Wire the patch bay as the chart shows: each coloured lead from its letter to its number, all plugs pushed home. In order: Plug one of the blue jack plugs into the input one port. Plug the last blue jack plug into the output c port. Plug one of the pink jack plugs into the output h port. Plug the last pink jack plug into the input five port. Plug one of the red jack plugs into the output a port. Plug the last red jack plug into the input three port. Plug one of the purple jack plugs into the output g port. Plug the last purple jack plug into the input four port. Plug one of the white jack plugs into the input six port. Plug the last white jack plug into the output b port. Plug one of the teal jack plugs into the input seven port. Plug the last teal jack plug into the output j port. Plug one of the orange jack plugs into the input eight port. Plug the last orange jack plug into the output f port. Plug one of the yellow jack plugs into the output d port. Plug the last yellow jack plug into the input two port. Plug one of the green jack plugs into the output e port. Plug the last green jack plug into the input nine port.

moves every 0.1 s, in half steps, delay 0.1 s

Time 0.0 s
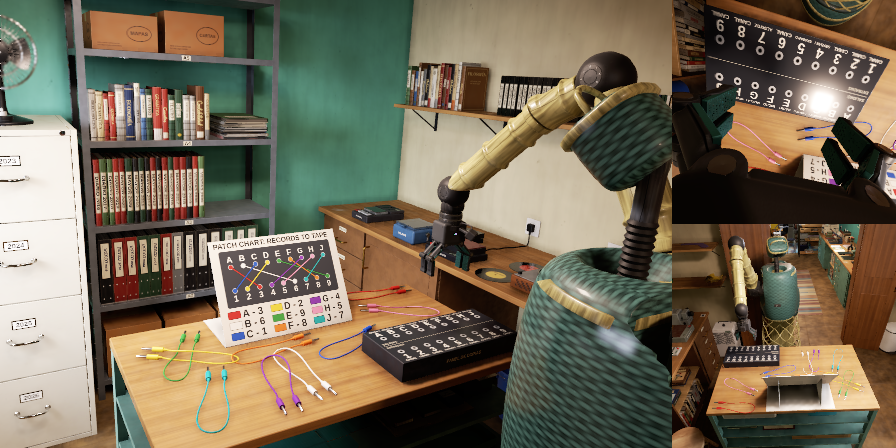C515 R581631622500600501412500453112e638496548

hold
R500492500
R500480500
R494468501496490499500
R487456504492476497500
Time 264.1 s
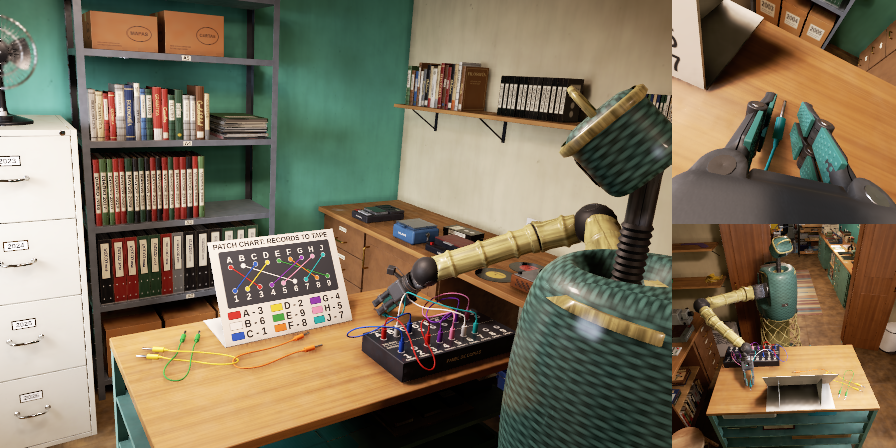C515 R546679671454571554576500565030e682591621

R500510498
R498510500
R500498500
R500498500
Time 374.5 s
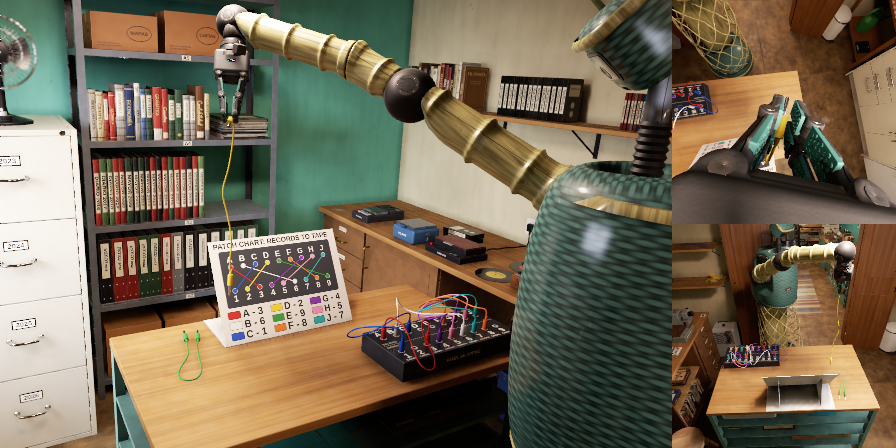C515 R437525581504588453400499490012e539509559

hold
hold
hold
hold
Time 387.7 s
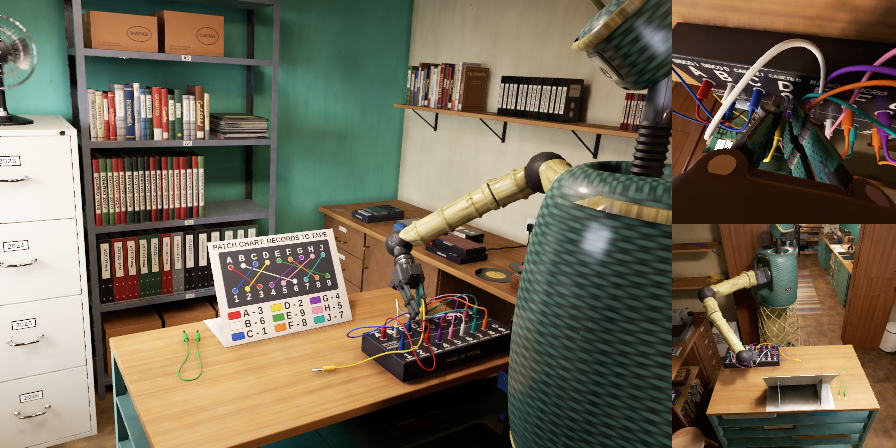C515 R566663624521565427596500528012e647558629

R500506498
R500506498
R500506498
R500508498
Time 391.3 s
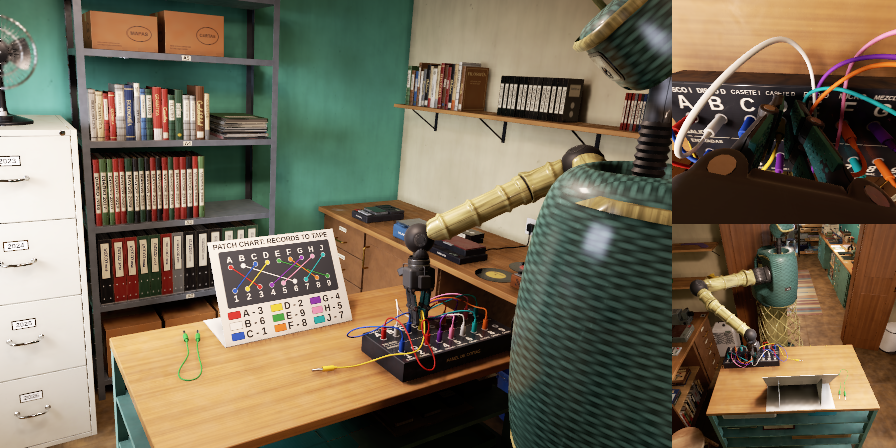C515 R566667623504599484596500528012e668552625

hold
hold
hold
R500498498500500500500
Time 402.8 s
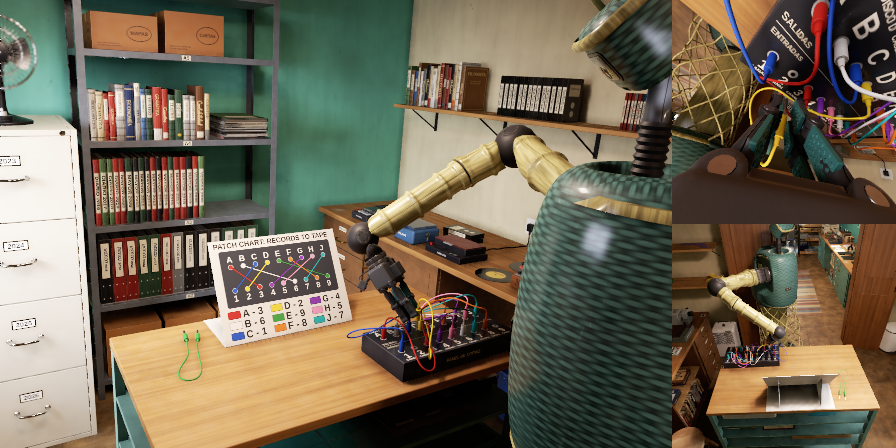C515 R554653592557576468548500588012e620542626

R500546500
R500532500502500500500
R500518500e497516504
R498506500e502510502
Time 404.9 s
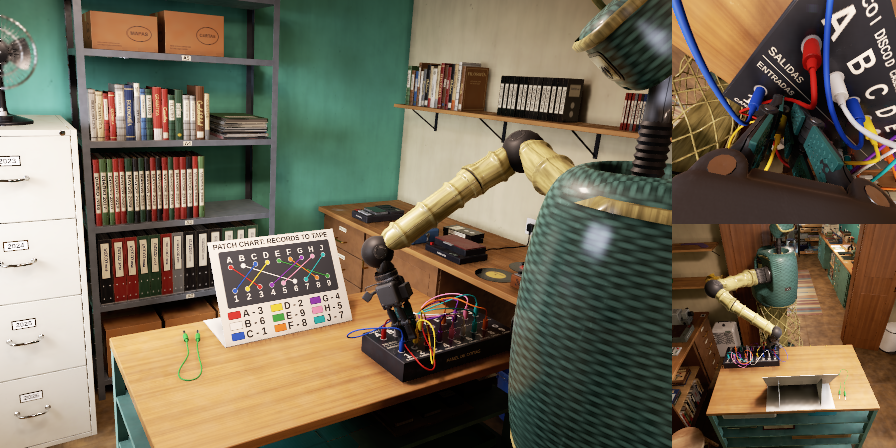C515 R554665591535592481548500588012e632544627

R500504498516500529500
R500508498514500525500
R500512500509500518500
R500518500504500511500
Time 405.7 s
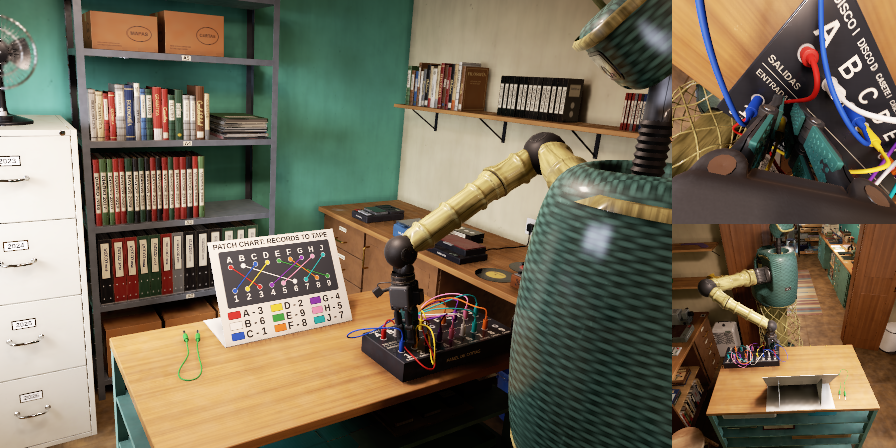C515 R554667591515599492548500588012e642545628

R500520500
hold
hold
R498502502500500500500
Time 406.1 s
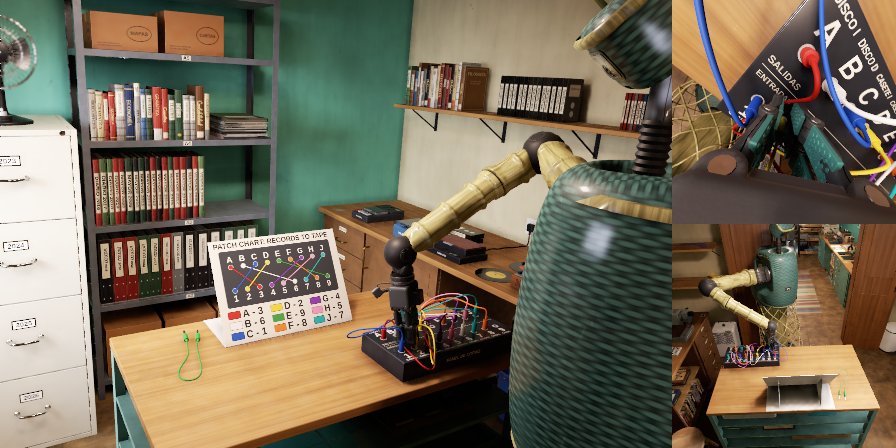C515 R554667591515599492548500588012e641544628

hold
hold
hold
R500500498500500500500
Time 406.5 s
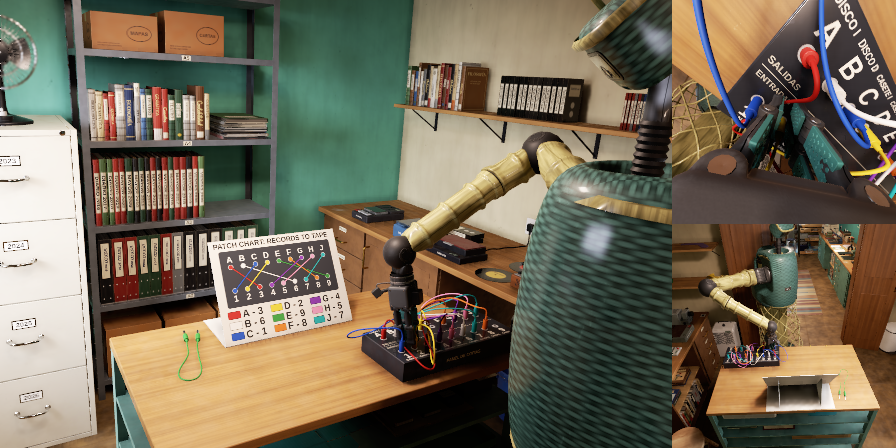C515 R554667591515598491548500588012e641544628

hold
hold
hold
R498500498500500500511
hold
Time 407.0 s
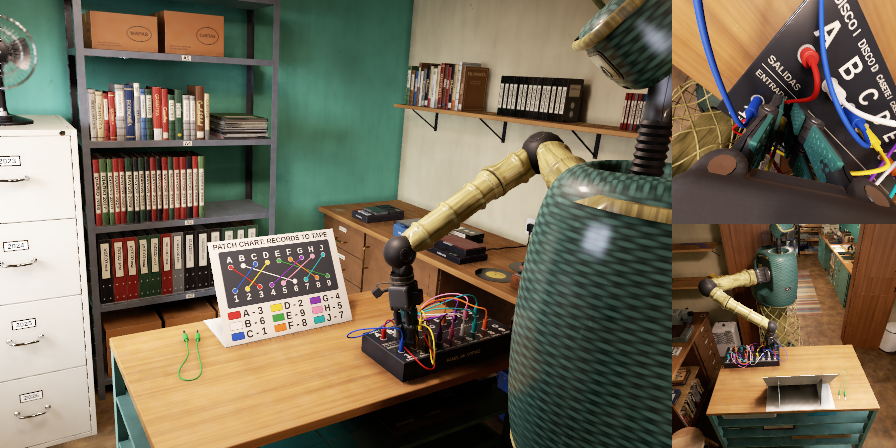C515 R554667591515598492548500588012e641544628

hold
hold
hold
R500500500
hold
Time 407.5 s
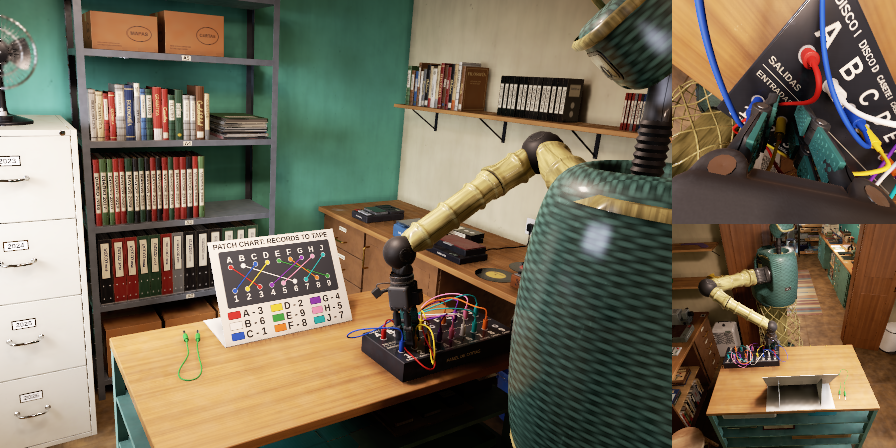C515 R554667591515598492548500588024e641544628

R500498500502500502500
R498490500
R496462501502502502500
R493430503e533482495
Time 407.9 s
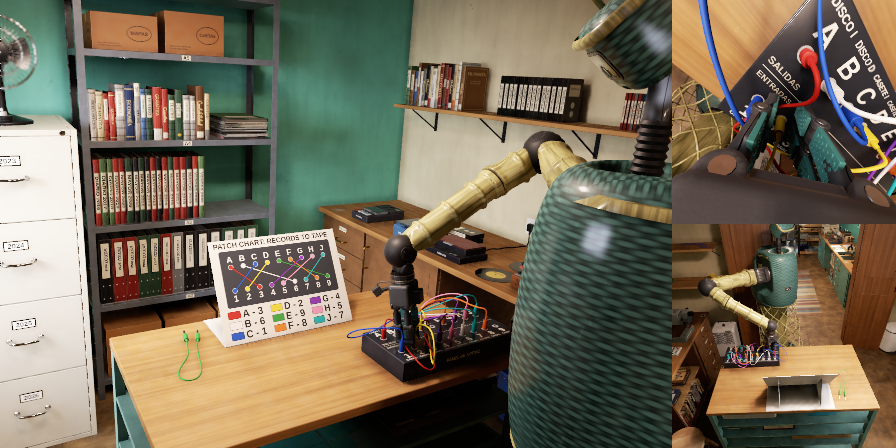C515 R554663592514599492548500587023e643543627

R490402502e536474491
R488388502500500500500e532466489
R483382503500500500500e528462488
R481382505502502500507e520462487
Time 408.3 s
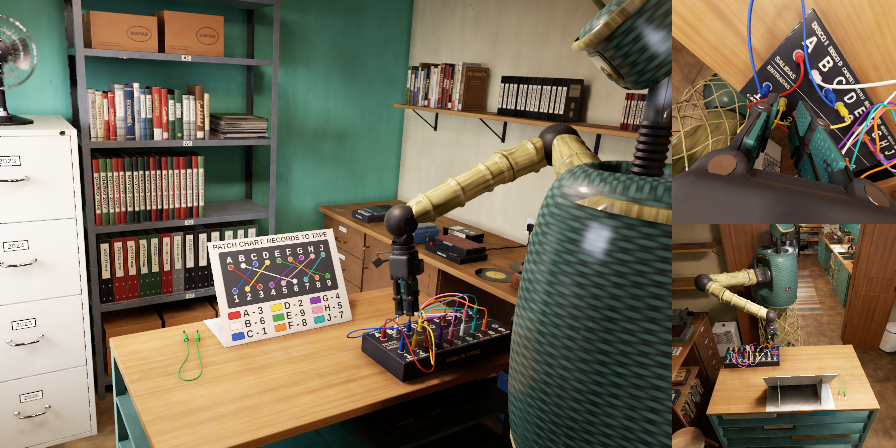C515 R551640593513599493549500587024e652536625

R477382505502502502500e514462486
R473382504502504502500e508460487
R467384505504506503500e498458488
R461386504503506505500
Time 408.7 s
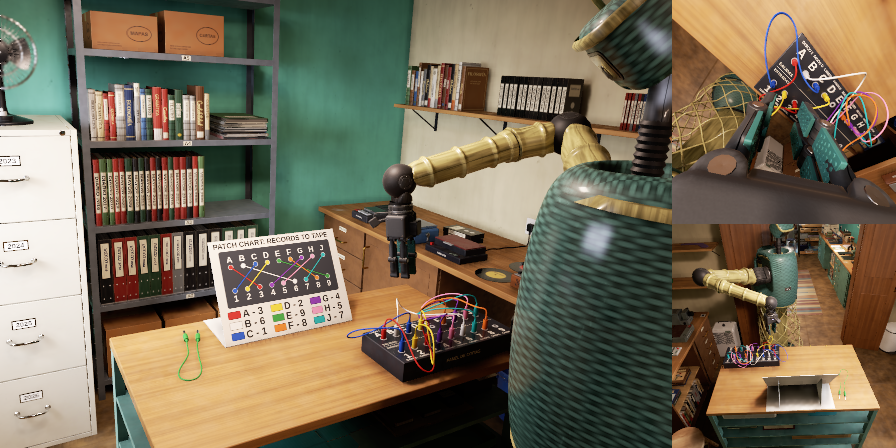C515 R546614594510599494552500586031e654528622

R448390506505508507500
R438398507507512507500
R422412510507514507500e450448484
R407426512509516509500e436452484
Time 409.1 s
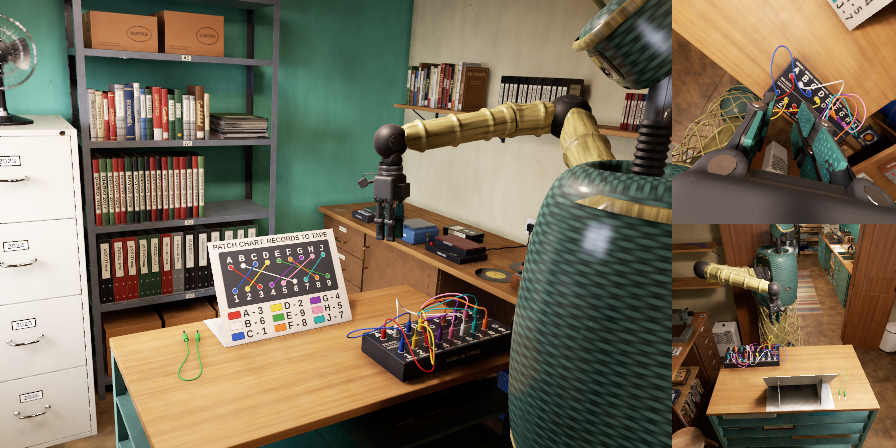C515 R532591596503600498559500581031e647516618

R397446514510520512500e424454480
R388458517510520512500e416456479
R384472518512520512500e410462478
R382482518514522514500e407468475
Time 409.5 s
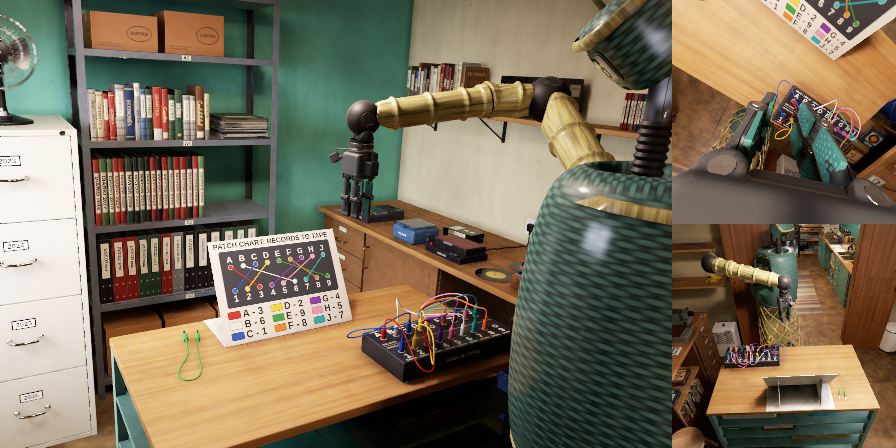C515 R508581599496600505570499571031e629507614

R382490518516522515500e407472471
R380492520518522515500e404476469
R380496518520520517500e402478464
R380498518524520518500e403478459
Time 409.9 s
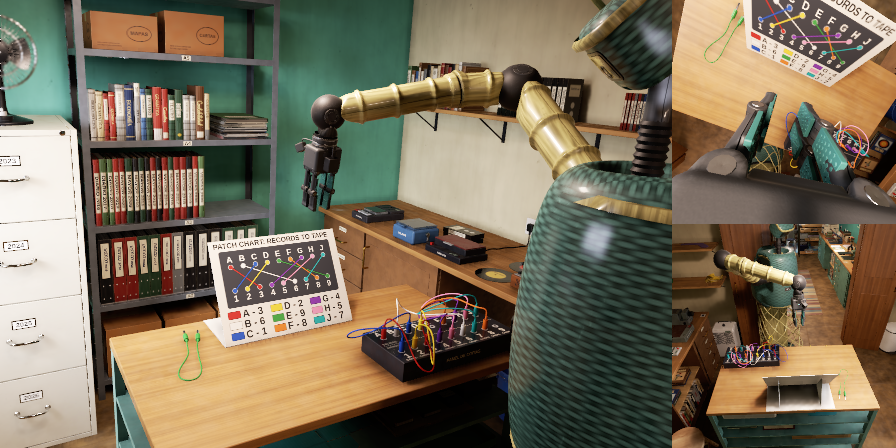C515 R482579603487598518581500559031e607501606

R382500518527520518500e400482452
R382502516529520519500e395484445
R384508514532520517500e392490441
R384514514534520517500e387500436
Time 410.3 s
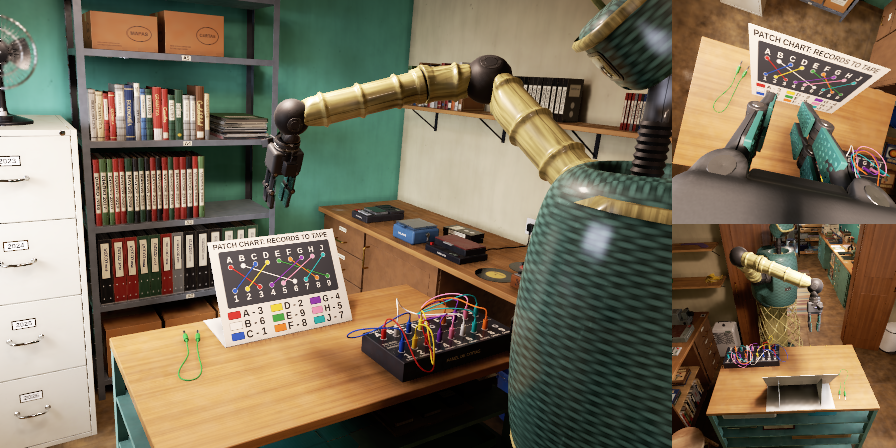C515 R456580606480590540589500545031e584498594

R386526515534518515500e383514431
R389538513532516513500e381528431
R397554512530514513500e385544435
R403568511527512510500e390560438
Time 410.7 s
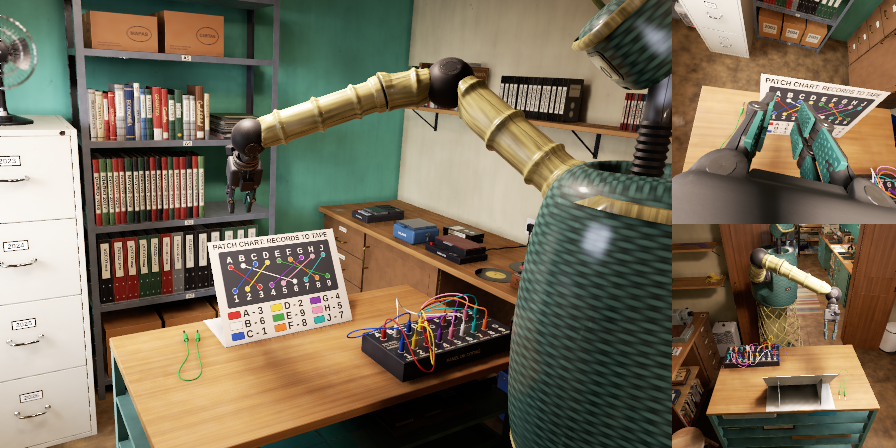C515 R432588609479577561594500533031e558504580

R418586509521510507500e401574448
R432596508517506507500e415580458
R448606508514504504500e430586469
R459614506510502504500e441588475
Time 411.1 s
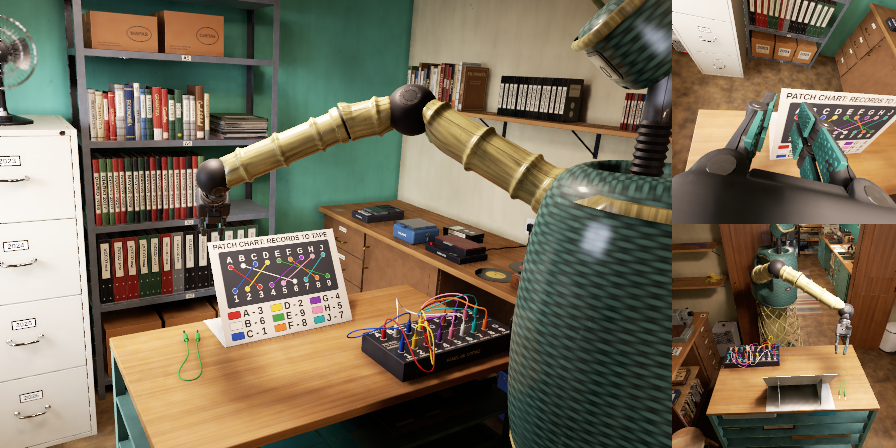C515 R416608611481568571596499527031e539522570

R467618505508502503500e452588480
R475620504e456590483
R481620503504500503500e462588484
R488622502504500503500e468590485
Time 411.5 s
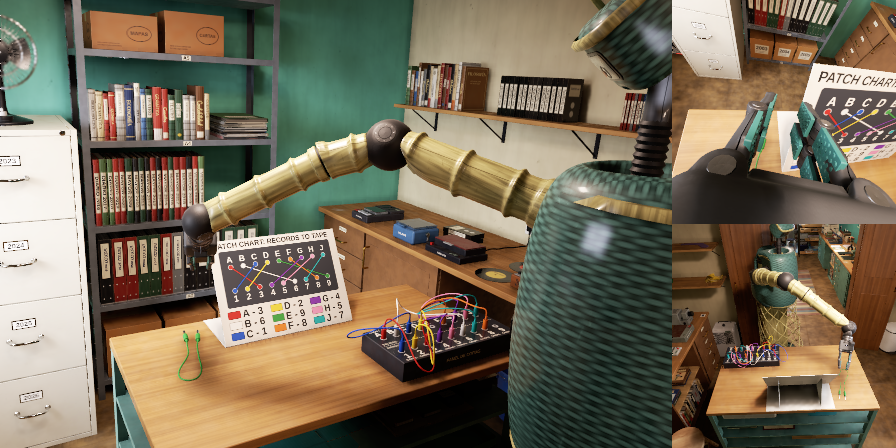C515 R410634611481566573597500525031e529542565

R492622501e472594487
R494620501e474592484
R496614501e480588483
R498602500e484582483
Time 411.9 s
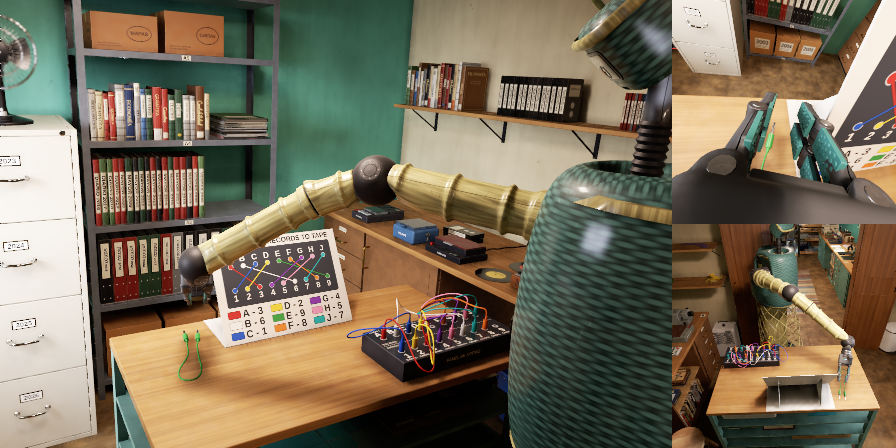C515 R408660612481565574597500525031e524562562

R500582500502500500500
R500564498
R502542500
R502524500
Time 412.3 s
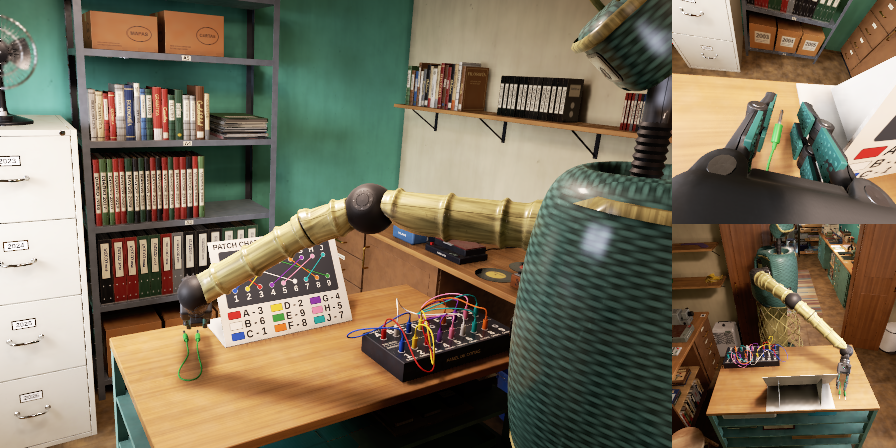C515 R408674612482564574597500524031e522574558

R502510500
hold
hold
R500500498
hold
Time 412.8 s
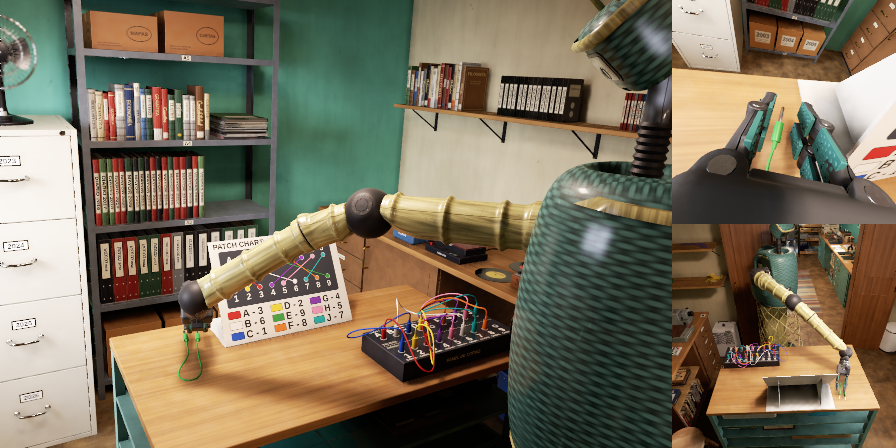C515 R408676612481564574597500525031e522575558

hold
R500500500
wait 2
R500500500500500500493
R502502498e503502505
R505506497e503502505
R506508499e501504504
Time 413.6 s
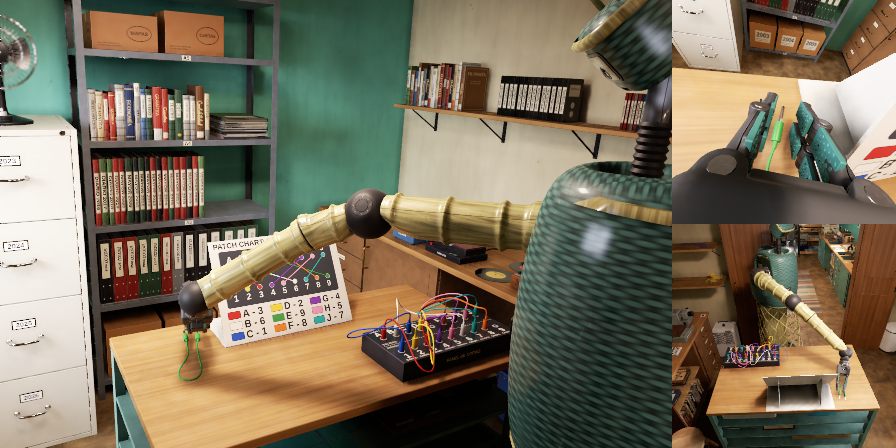C515 R409676611481564574597500525024e522576558

R504510501
R502512500
R500512500
R500510498
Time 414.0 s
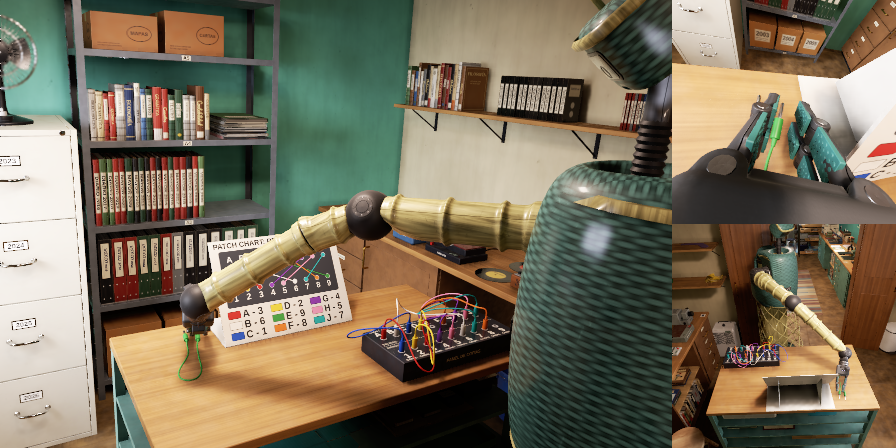C515 R409678611481564574597500525024e522578558

R500510498
R500510500
R500510500
R498510500
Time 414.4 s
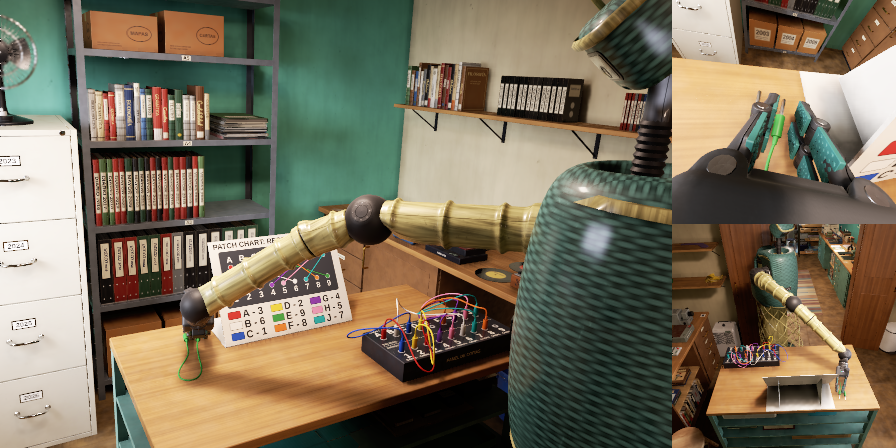C515 R409681612481564574597500524024e522580557

R500500500
hold
R500500500
hold
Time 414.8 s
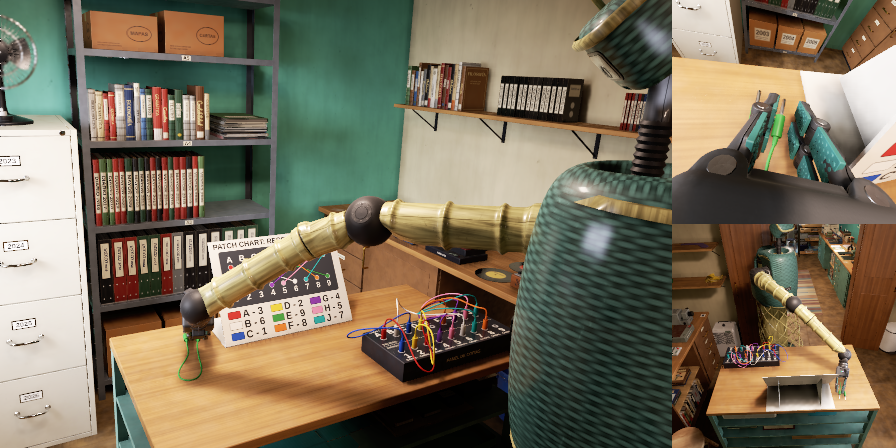C515 R409681612481564574597500524023e522580557

hold
hold
R500500498500500500476
hold
hold
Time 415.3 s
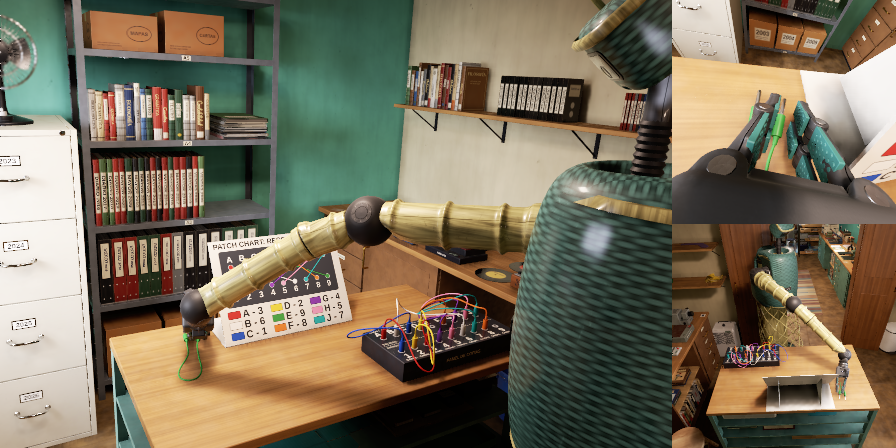C515 R409681611481564574597500524013e522580557

hold
hold
hold
R498488500
R498476500
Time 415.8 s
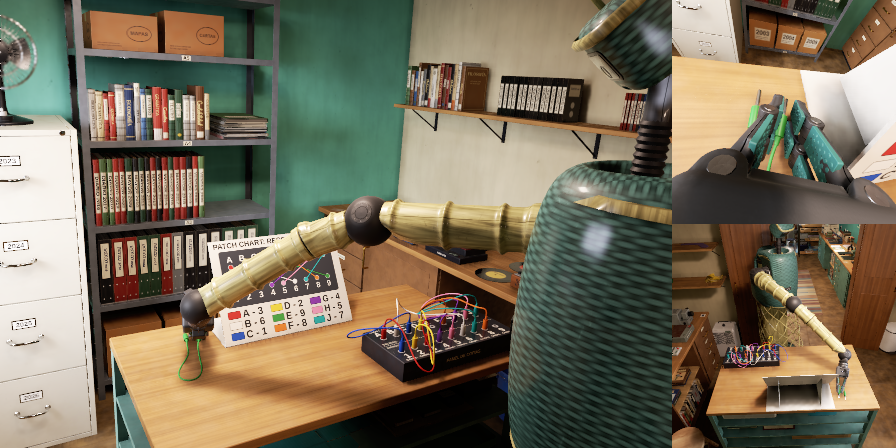C515 R409680611481564574597500525012e522579557

R498454498
R496434497
R495414495
R495400495496500497500e511426518
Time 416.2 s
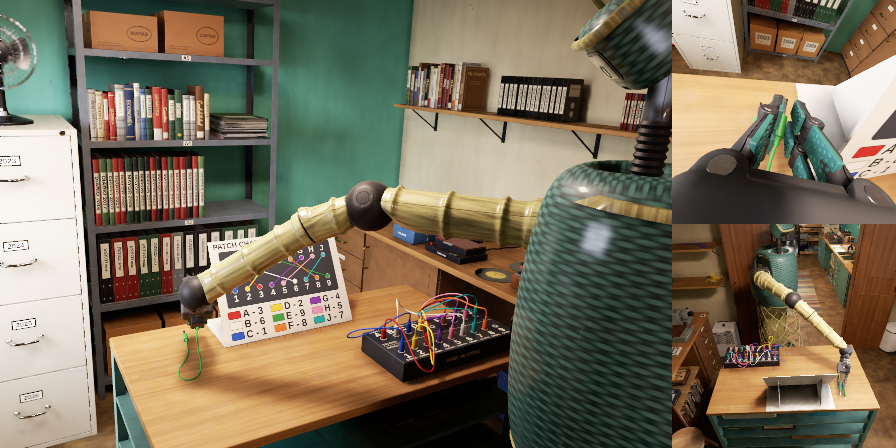C515 R408667611481564574597500525012e522567559

R493392495e514426516
R492392497496500499500e514428512
R493392493496500499500e515430510
R493390493e513434506
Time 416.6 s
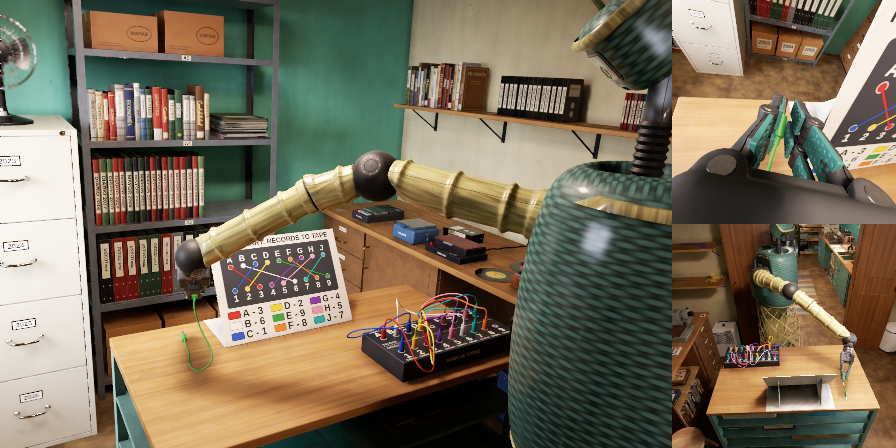C515 R406643609481566572597500525012e525551562

R495390495496502499500e514436502
R496392497e516440502
R496392497498500498500e516442499
R496392497498500498500e516448499
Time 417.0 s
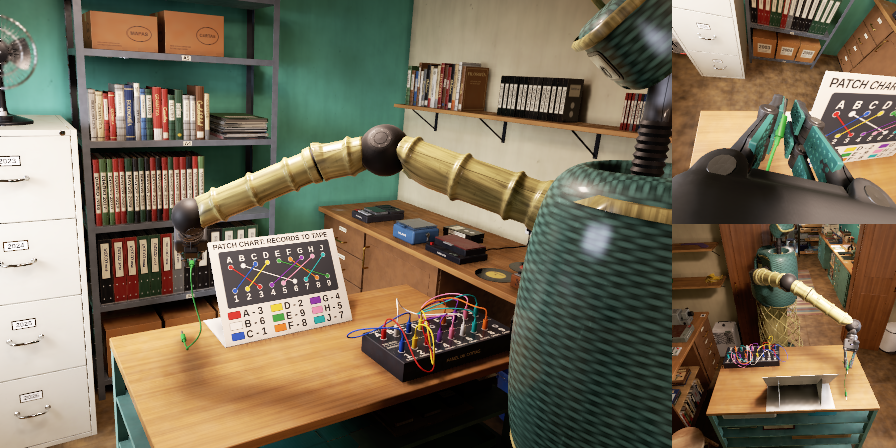C515 R405619609482568571597500525012e529537563

R497390495e517448497
R498394498498500500500e515452496
R498402500498500500500e515458496
R498412500498500500500e511466496
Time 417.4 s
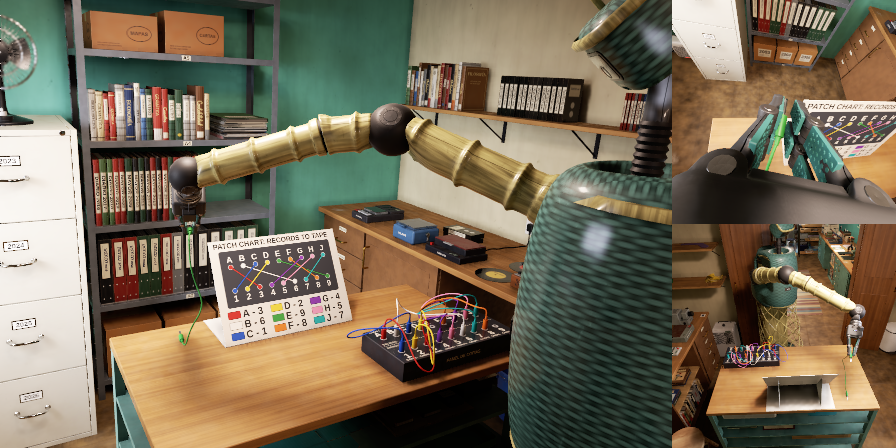C515 R405596608482569570597500525012e532526562

R500426500
R498438498498500500500
R500448498
R500452500
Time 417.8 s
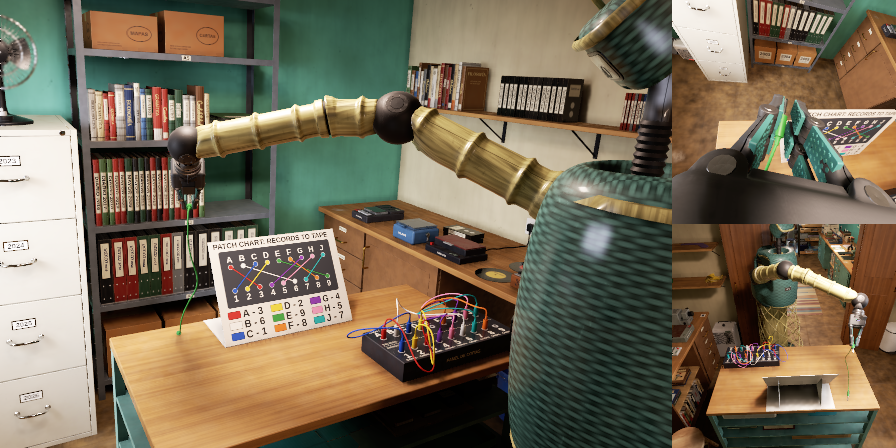C515 R405581608482570569597500525012e534520561

R500452500
R500450498e503488496
R500438498e501486494
R500428500e502484490
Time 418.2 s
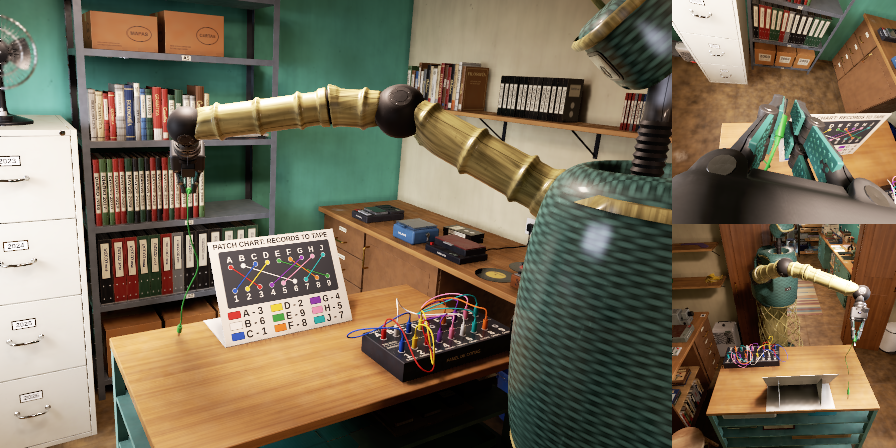C515 R405570608482570569597500525012e535517559

R498420498498500500500
R500422498
R498432498
R498444498
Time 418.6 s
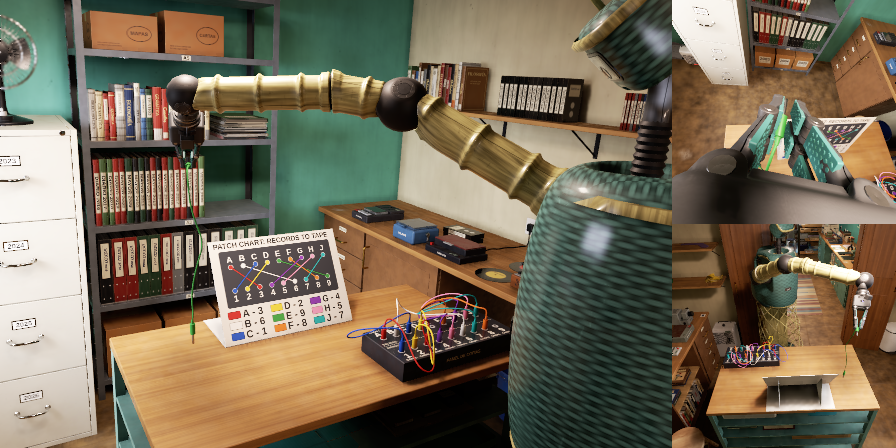C515 R405553608483571569597500525012e535513556

R500462500
R500478500
R500490500
hold
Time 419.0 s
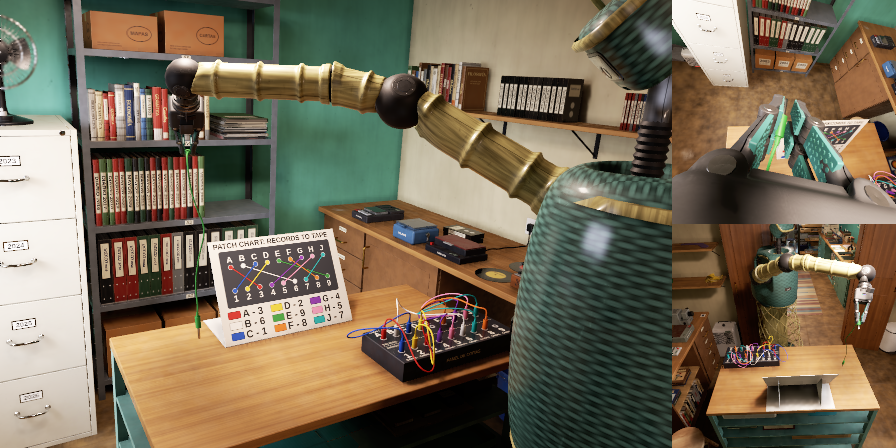C515 R405547608483570569597500525012e534512554

hold
hold
hold
hold
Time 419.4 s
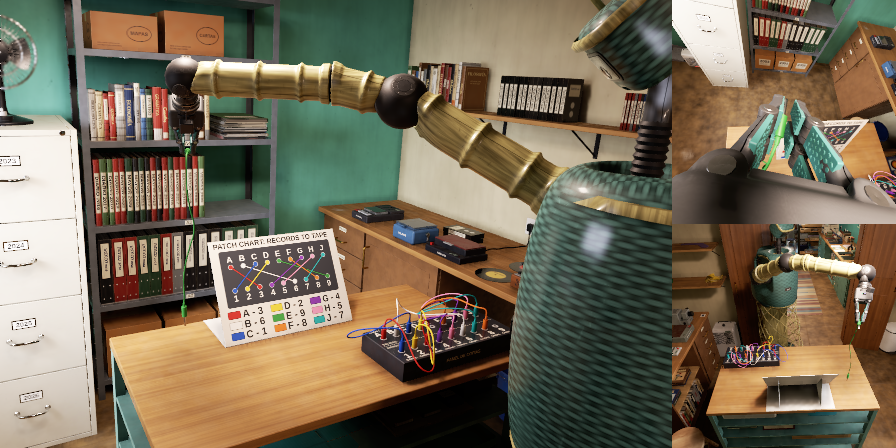C515 R405547608483570569597500525012e534512554

hold
hold
hold
hold
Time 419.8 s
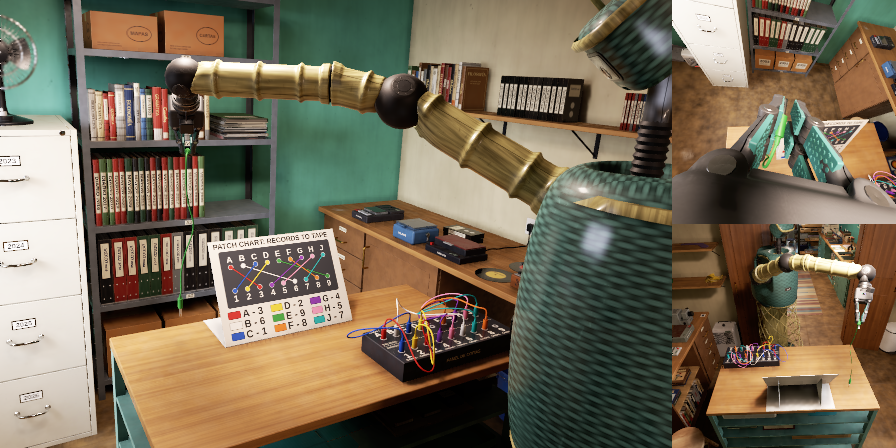C515 R405547608483570569597500525012e534512554

hold
hold
hold
hold
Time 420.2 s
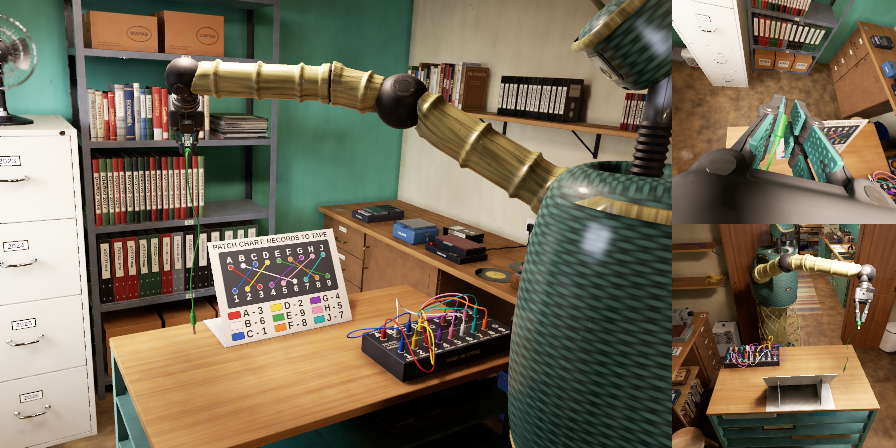C515 R405547608483570569597500525012e534512554

hold
hold
hold
hold
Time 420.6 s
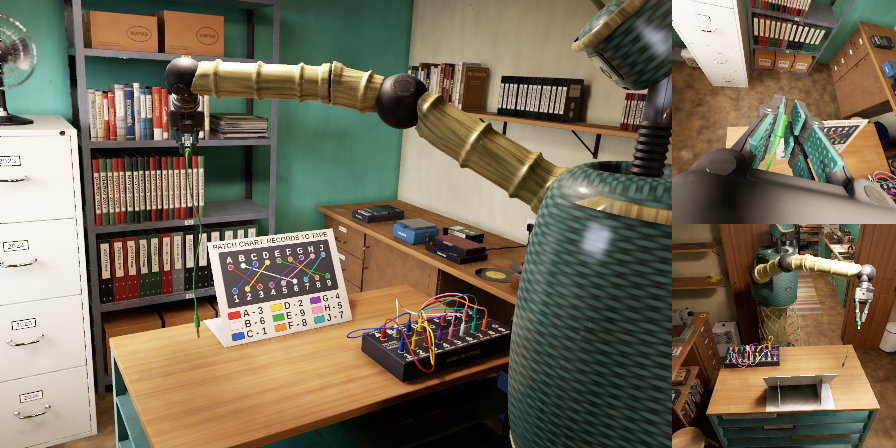C515 R405547608483570569597500525012e534512554

hold
hold
hold
hold
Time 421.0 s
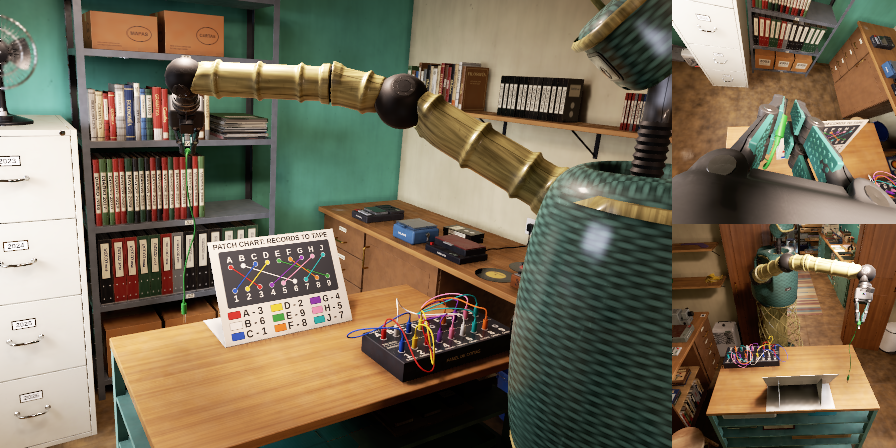C515 R405547608483570569597500525012e534512554

hold
hold
hold
hold
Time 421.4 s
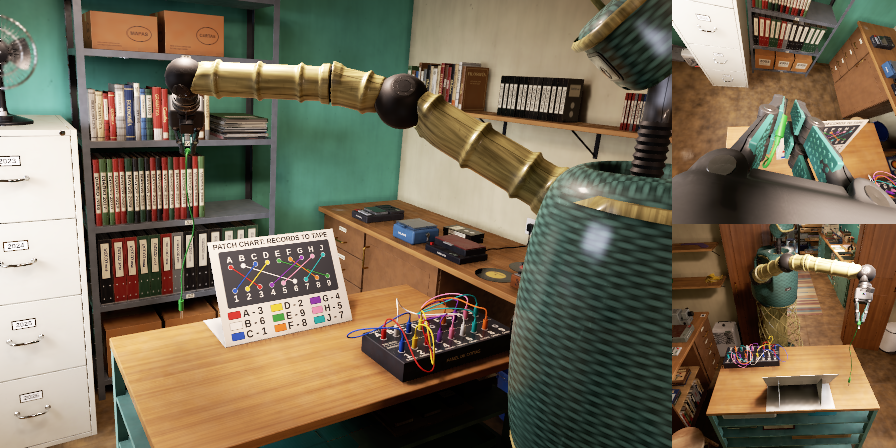C515 R405547608483570569597500525012e534512554

hold
hold
hold
hold
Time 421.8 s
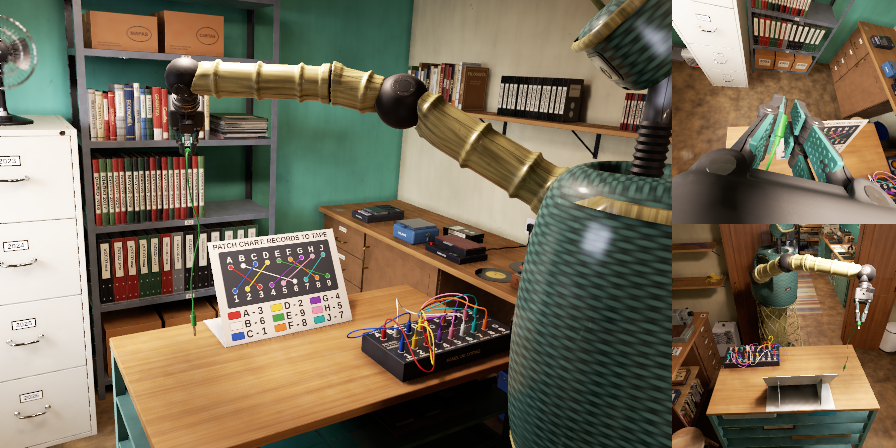C515 R405547608483570569597500525012e534512554

hold
hold
hold
hold
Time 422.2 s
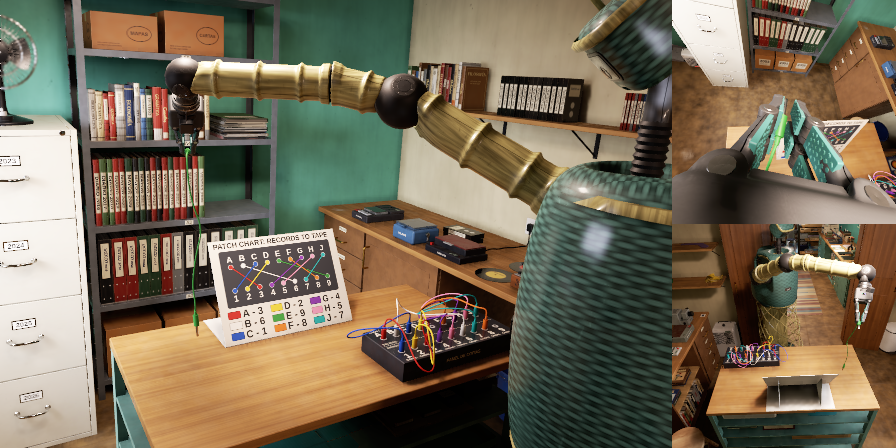C515 R405547608483570569597500525012e534512554

hold
hold
hold
hold
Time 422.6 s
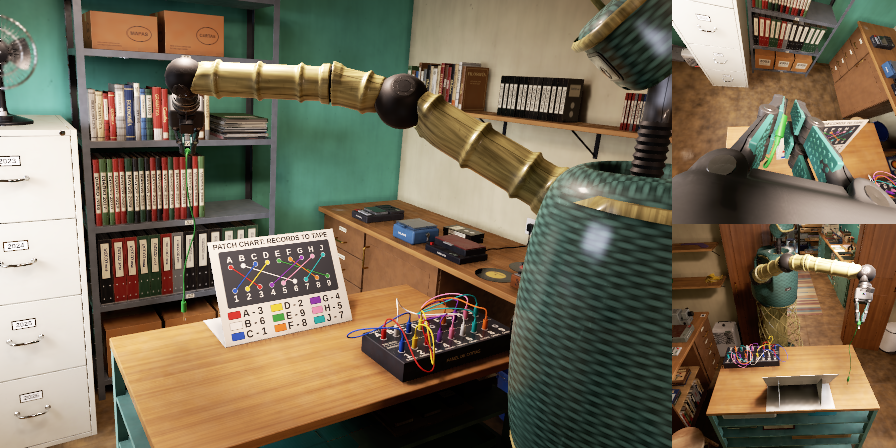C515 R405547608483570569597500525012e534512554

hold
hold
hold
hold
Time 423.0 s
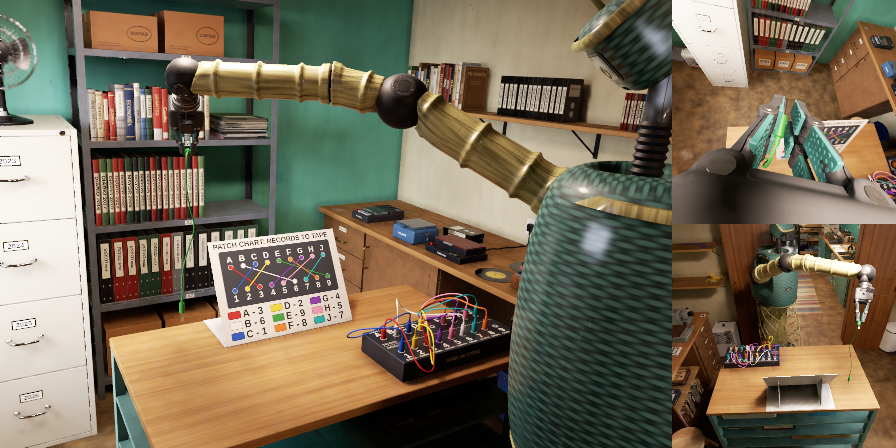C515 R405547608483570569597500525012e534512554

hold
hold
hold
hold
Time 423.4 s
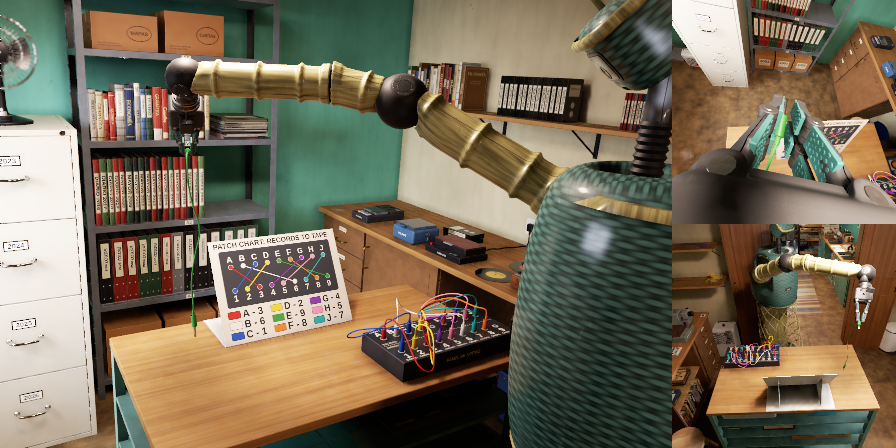C515 R405547608483570569597500525012e534512554

hold
hold
hold
hold
